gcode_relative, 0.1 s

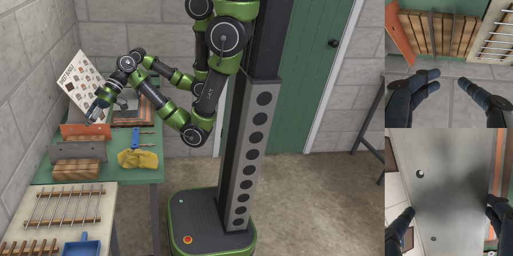R 428 -323 882, 0 0 -100, -100 6 0, 113, tips 0 -64 147, 12 66 147, -12 66 148. L 537 105 1020, 61 -3 -79, 6 100 1, 28, tips 0 23 145, 12 -22 146, -12 -21 147. Base. Camera 336 1022 1583, -16 -81 -56, -99 16 5

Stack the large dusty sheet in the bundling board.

T1 G91 G1 X0.1 Y0.0 Z-1.2 A0.3 B0.0 C0.0 S98.5
T2 G91 G1 X0.0 Y0.0 Z0.0 A0.0 B0.0 C0.0 S28.4
